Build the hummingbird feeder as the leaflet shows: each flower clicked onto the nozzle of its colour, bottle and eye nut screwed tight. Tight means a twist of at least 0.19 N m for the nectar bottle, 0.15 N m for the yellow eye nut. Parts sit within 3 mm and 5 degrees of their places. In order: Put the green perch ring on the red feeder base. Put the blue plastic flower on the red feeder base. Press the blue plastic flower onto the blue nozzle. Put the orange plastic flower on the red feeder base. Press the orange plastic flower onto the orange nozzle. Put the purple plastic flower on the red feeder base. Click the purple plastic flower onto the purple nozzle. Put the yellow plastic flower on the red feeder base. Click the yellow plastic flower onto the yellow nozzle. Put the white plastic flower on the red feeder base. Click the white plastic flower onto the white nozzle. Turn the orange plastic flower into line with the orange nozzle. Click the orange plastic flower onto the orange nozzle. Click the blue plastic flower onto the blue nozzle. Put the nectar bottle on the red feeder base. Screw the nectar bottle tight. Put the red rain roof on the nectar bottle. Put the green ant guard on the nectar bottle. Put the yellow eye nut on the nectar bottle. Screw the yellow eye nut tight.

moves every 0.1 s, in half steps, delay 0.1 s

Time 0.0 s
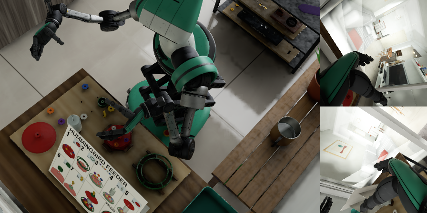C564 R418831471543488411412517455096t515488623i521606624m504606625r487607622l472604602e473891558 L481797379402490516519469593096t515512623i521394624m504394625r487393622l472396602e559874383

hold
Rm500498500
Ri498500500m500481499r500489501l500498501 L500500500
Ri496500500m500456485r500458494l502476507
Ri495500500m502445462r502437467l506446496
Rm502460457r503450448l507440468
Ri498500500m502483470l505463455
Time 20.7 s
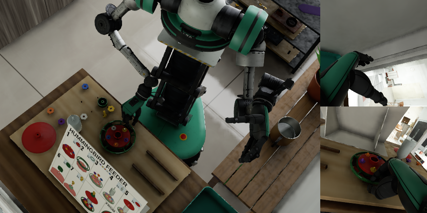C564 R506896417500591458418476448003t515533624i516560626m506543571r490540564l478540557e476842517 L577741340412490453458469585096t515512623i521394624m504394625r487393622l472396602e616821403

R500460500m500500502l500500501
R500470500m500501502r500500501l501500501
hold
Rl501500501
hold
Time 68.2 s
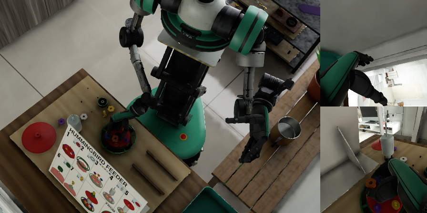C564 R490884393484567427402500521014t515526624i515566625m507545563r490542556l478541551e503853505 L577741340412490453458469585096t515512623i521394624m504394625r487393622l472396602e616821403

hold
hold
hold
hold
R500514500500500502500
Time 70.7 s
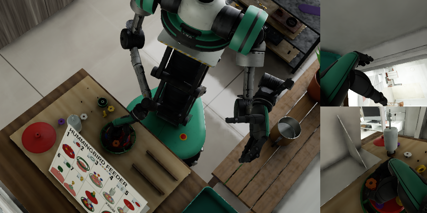C564 R490889393484566427402499521021t515522624i515572626m506544572r490540562l478540556e504853505 L577741340412490453458469585096t515512623i521394624m504394625r487393622l472396602e616821403

R504484500501494494500m500500502
R512482499499490492500r500500502l501500502
R526484497497486490500r500500502
R528494497497488490500m500500501
R516508498r500500501l500500501
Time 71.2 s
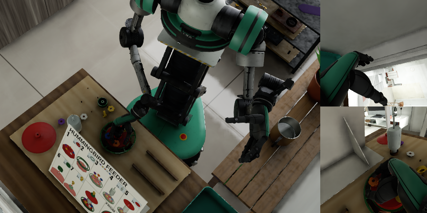C564 R495886392495566425401506512021t515522624i515573626m506543574r490540565l479540558e503854508 L577741340412490453458469585096t515512623i521394624m504394625r487393622l472396602e616821403

R504518496
R501524494e497498494
R501526494
hold
R502512500
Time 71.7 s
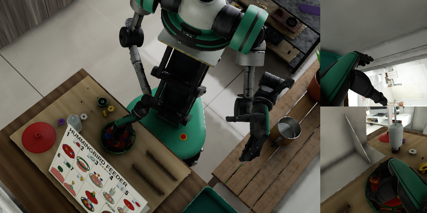C564 R495887392495565424401506512020t515522624i517571625m506543574r490540566l478540559e502853507 L577741341412490453458469586096t515512623i521394624m504394625r487393622l472396602e616821403

R504496504i497502500
R493490507504502498500i497502500
R475496508504508504500i497502500
R469508505501512510500i498501500
R480520504501512510500i500499500
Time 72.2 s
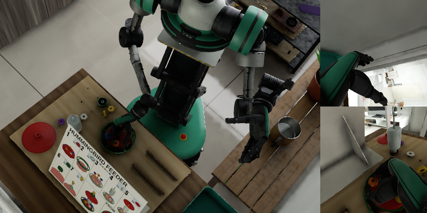C564 R491887393489566426401502516022t515522624i514573625m506543574r490540566l478540559e502853507 L577741340412490453458469585096t515512623i521394624m504394625r487393622l472396602e616821403

R492520501501510508500i501499500
R498510500
hold
hold
hold
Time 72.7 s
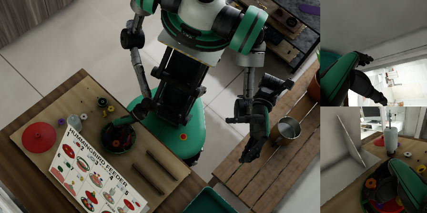C564 R490890393484566427402499521021t515522624i515573626m506543574r490540566l478540559e504853505 L577741340412490453458469585096t515512623i521394624m504394625r487393622l472396602e616821403

hold
R500500500i500498500
Rt500504500i500494500
hold
Rt500504500i500494500
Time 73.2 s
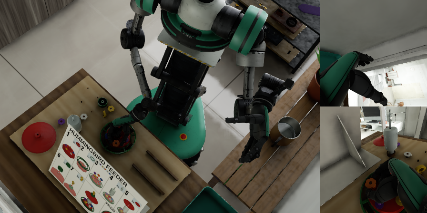C564 R490890393484566427402499521017t515524624i515568626m506543574r490540566l478540559e504853505 L577741340412490453458469585096t515512623i521394624m504394625r487393622l472396602e616821403

Rt500499500i500494500
Rt500503499i500495499
Rt501511498i502490497m500500498r500500498l501500499
Rt501518496i502485495m500500497r500500497l501500497
Rt501519495i502485495m500500497
R500496500t501519495i502484495m500500497r500500497l501500498
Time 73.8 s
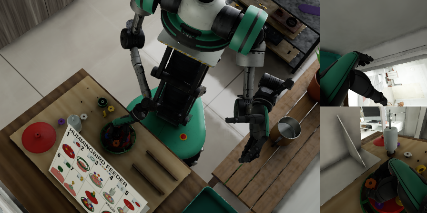C564 R490890393484566427402499521015t515525624i515565625m506544572r490540564l479540557e504853505 L577741340412490453458469585096t515512623i521394624m504394625r487393622l472396602e616821403

R500492500m500500497r500500497l501500498
R500492500i503483495m500500497l500500498
Rm500500497r500500497l500500498
hold
Rm500500497r500501497l500501498
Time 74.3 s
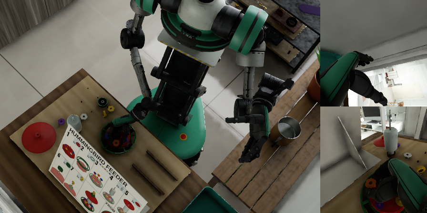C564 R490889393484566427402499521014t515525624i516565625m507544567r490540560l479540554e504853505 L577741340412490453458469585096t515512623i521394624m504394625r487393622l472396602e616821403

hold
R500492500t502518496m500500497l500501498
R500482500
R500482502t503518495m500501498r500501499l500501499
R500490502
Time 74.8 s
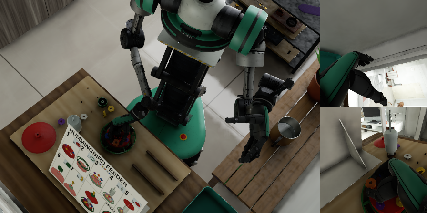C564 R490887393484566427402499520014t515526624i516565626m507544564r490541557l478541551e504853505 L577741340412490453458469585096t515512623i521394624m504394625r487393622l472396602e616821403

hold
Rr500502499
hold
R500504500500500498500
R502512498
R502518500
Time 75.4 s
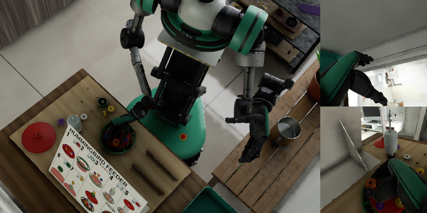C564 R490887393485567427402500521014t516526624i515566626m507545563r490543556l478542551e504853505 L577741340412490453458469585096t515512623i521394624m504394625r487393622l472396602e616821403

R500516500
R500510500
Re494498497
hold
R500500500
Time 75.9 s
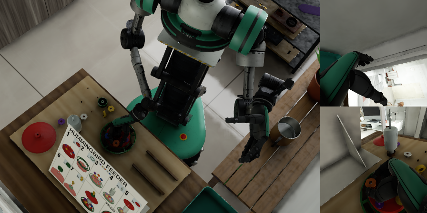C564 R490890393484566427402500521014t516526624i515566626m507545563r490543556l478542551e503853505 L577741340412490453458469585096t515512623i521394624m504394625r487393622l472396602e616821403

Rt501515496i502484495
Rt500507498i501493498
Rt500499500i500501500
hold
Rt500499500i500501500
Rt500498500i500502500
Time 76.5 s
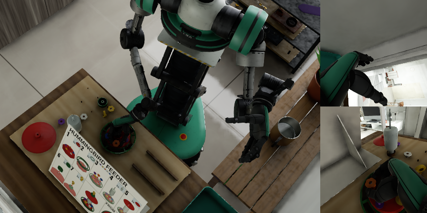C564 R490890393485567427402500521017t516524624i515568626m507545563r490543556l478542551e503853505 L577741340412490453458469585096t515512623i521394624m504394625r487393622l472396602e616821403

Rt500496500i500504500
Ri500505500m500499505r500498504l501498502
Rt500499500i500503500m500498507r500499503l501497503
Rm500499508r500498507l500499504
Rm500500506r500500504l500499503
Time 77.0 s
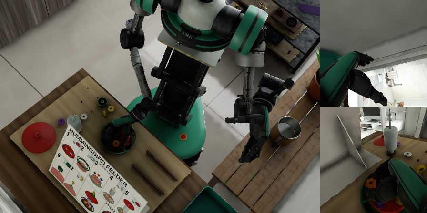C564 R490890393485567427402500521022t515521624i515573626m507543568r490542559l479539553e503853505 L577741340412490453458469585096t515512623i521394624m504394625r487393622l472396602e616821403

R500496500m500501504r500500504
R500494500r500500502l500500502
R502488500500498498500r500500502
R504482500499494494500r500500502l501500502
R516482498497490490500m500500501l501500502
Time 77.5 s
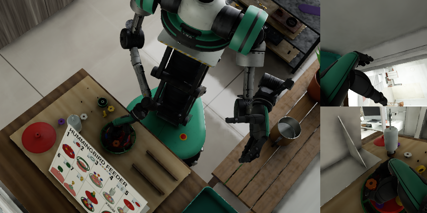C564 R491888393486567427402501519022t515521624i515573626m507544573r490541564l478539557e503853506 L577741340412490453458469585096t515512623i521394624m504394625r487393622l472396602e616821403

R529486495497486490500r500499501
R527498495499490492500l500500502
R514510497l500500501
R502520496
R501526494
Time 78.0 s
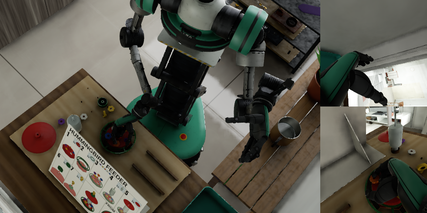C564 R495887392496566425401507512022t515521624i516572626m507544574r490540566l479539560e503853507 L577741340412490453458469585096t515512623i521394624m504394625r487393622l472396602e616821403

R501526494
Ri498501500
R502508500
R501492506
R489488509502504500500i497500500e489498505
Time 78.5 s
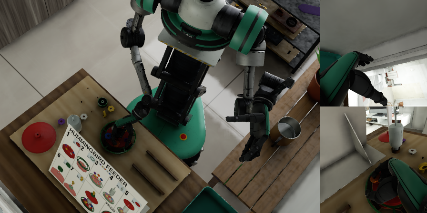C564 R495887391495565424401506512022t515521624i517572625m507544574r490540566l479539560e503854507 L577741341412490453458469585096t515512623i521394624m504394625r487393622l472396602e616821403

R471496507501510506500i497501500
R471510505501512510500i499500500
R481524504503510510500i501500500
R494520501501508506500
hold
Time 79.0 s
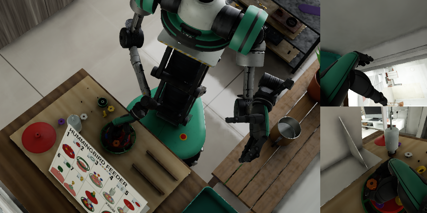C564 R490889393486566427402501519022t515521624i514573625m507544574r490540566l479539560e503853506 L577741340412490453458469585096t515512623i521394624m504394625r487393622l472396602e616821403

hold
R500500500
Rt500501500i500499500
Rt500505500i500495500
hold
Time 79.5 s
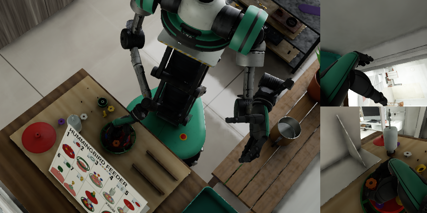C564 R490890393484566427402500521020t516523624i515571625m507544574r490540566l479539560e504853505 L577741340412490453458469585096t515512623i521394624m504394625r487393622l472396602e616821403

Rt500504500i500495500
Rt500499500i500495500
Rt499503499i500496499
Rt500511497i501491497m500500497r500500498l500500498
Rt501518496i502486496r500500497
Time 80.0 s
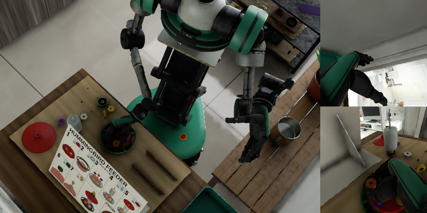C564 R490890393484566427402500521015t515525624i515567625m507544574r490540565l479539559e504853505 L577741340412490453458469585096t515512623i521394624m504394625r487393622l472396602e616821403

Rt502518496i502485496m500500497l501500497
R500496500m500500497r500500497
R500492502i502484495m500500497r500500497l501501497
R500492502m500500497r500500497
R500496502500500502500m500500497r500500497l500500498
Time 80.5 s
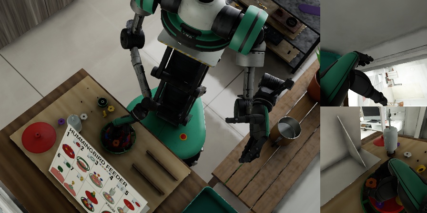C564 R490889393484566427402500521014t516526624i515567625m507544569r491540561l479540555e504853505 L577741340412490453458469585096t515512623i521394624m504394625r487393622l472396602e616821403

Rm500500497r500500497l500500498
hold
Rm500500497r499501498l500501498
R500492500
R500482500
R500482500m500501499r500501499l500501499
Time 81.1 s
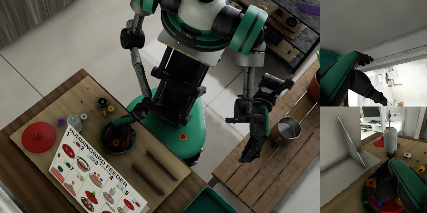C564 R490888393484566427402499521014t516526624i515567625m507544564r490541557l479541552e504853505 L577741340412490453458469585096t515512623i521394624m504394625r487393622l472396602e616821403

R500490500
hold
Rt500516495r500502499
hold
R500504500502500498500
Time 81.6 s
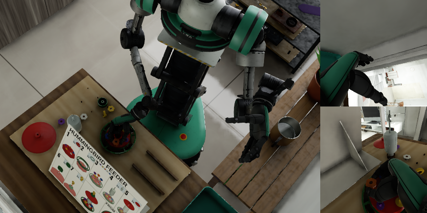C564 R490886393484566427402499521014t515526624i515567625m507545563r490542556l478542551e503853505 L577741340412490453458469585096t515512623i521394624m504394625r487393622l472396602e616821403

R500510498504500496500
R500514496504500496500
R500516498
R500514500
hold
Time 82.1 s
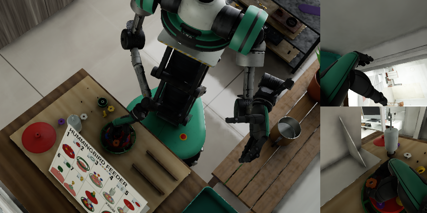C564 R490889393485568429402500521014t515526624i515567625m507545563r490543556l478542551e504853504 L577741340412490453458469585096t515512623i521394624m504394625r487393622l472396602e616821403

hold
hold
hold
Rt501511498i502490498
Rt500503500i500498500
Rt500499500i500501500
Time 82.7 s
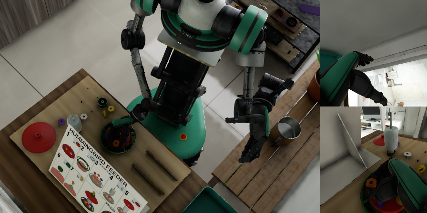C564 R490890393485568429402500521015t515526624i515567625m507545563r490543556l478542551e504853504 L577741340412490453458469585096t515512623i521394624m504394625r487393622l472396602e616821403

Rt500499500i500501500
Rt500498500i500501500
Rt500498500i500502500
Rt500498500
Ri500502500m500499502r500499501l500499501
Rt500499500m500499505r500499502
